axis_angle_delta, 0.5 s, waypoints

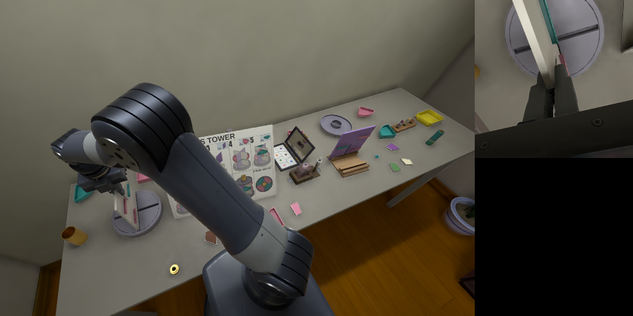R 455 354 179, 1 0 -100, -2 -100 0, 6. Base. Camera 11 125 760, 57 -25 -78, -39 -92 0

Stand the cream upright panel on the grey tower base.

position: 0.0 -0.1 -1.9; rotation: 0.74 0.22 -0.63 0.1; gripper: 0.0
